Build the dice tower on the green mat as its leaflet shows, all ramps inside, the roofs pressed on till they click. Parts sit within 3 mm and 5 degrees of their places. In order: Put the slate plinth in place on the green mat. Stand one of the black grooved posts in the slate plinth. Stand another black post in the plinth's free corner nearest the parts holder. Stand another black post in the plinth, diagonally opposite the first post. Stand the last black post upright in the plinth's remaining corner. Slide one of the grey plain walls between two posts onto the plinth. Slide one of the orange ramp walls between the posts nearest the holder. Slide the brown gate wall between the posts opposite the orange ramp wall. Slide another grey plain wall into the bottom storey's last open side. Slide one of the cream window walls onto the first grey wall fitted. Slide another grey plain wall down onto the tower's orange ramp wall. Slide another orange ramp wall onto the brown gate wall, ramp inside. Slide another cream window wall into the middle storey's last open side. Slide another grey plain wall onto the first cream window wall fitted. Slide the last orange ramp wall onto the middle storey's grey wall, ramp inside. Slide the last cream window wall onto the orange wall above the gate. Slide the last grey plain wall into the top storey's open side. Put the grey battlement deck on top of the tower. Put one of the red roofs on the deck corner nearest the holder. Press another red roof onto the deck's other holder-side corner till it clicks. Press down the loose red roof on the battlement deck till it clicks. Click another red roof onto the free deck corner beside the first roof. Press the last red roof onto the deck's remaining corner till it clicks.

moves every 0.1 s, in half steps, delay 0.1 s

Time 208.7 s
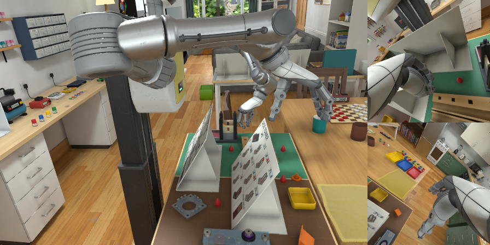C524 R566569403500600500600500491104t509490633i525612635m506613635r489613631e461514371 L571649555495600499596505529012t516464634i525435636m507435635r489456571e576554624

L589576465500560504500e547568368
L581578471499554502500e533566371
L558570480500540500500e515558400
L528558494499520497500e503548440
L507538504
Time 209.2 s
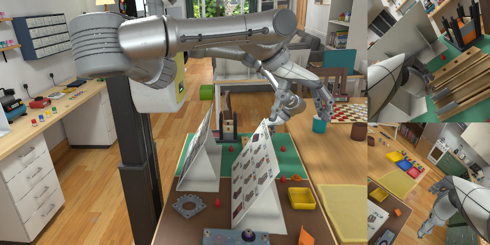C524 R566569403500600500600500491104t509490633i525612635m506613635r489613631e460513371 L591668546490599501598510483012t516464634i525435636m507435635r489456571e583571596

L499518509
hold
L498500503501500498500
hold
L499502502
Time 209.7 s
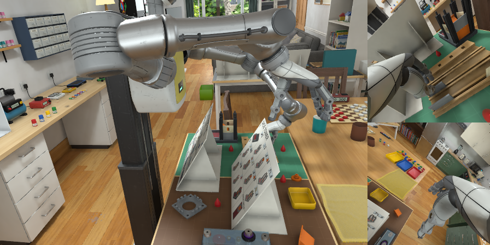C524 R566568403500600500600500491104t509490633i525612635m506613635r489613631e460513371 L591671547491600501598509482012t516464634i525435636m507435635r489456571e583572595

L501508506
L500514507501498498500
L498520506
L497522505
L498520503
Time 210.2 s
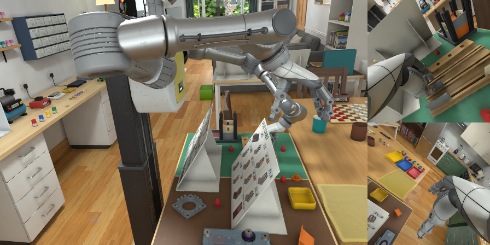C524 R566568403500600500600500491104t509490633i525612635m506613635r489613631e460513371 L592675547492600502598509483012t516464634i525435636m507435635r489456571e582575595

L499514502
L499506502
hold
hold
Lt501496500i500504500m500503501
Lt501495500i500505500m500504501
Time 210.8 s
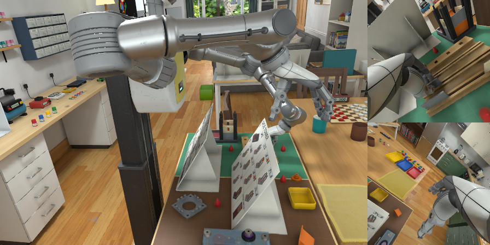C524 R566569403500600500600500491104t509490633i525612635m506613635r489613631e460513371 L592678547492600502598508483012t516464634i525436636m507435635r489456571e582577594

Lt501495500i500506500m500505500
Lt501496500i500506500m500506500
Lt501496500i500505500m500506500
Lt500496499i499503499m500501499
Lt501490496i499504497m499502497r500500497
